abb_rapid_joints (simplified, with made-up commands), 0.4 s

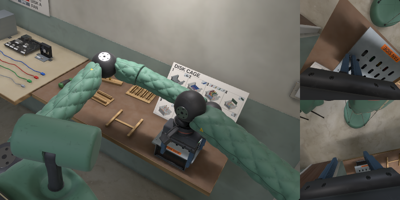R joints 133 59 -81 137 -40 102 -97, 361 -215 342, 0 0 -100, -4 100 0, 80. L joints 107 9 -100 93 106 -83 110, 702 -199 91, 0 0 -100, -47 88 0, 8. Torso joints 505. Base. Camera -243 -410 1034, 70 37 -61, 55 -82 13
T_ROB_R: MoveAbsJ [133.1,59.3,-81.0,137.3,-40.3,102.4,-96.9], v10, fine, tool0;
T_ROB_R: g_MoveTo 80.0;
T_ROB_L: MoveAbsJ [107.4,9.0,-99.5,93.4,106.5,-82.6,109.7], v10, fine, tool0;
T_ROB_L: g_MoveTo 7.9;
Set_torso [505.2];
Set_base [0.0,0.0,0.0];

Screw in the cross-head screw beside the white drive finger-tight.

T_ROB_R: MoveAbsJ [133.1,59.2,-80.9,137.4,-40.3,102.3,-96.8], v10, fine, tool0;
T_ROB_L: MoveAbsJ [104.2,9.3,-95.8,93.4,103.2,-85.8,59.4], v40, fine, tool0;
T_ROB_L: g_MoveTo 0.0;
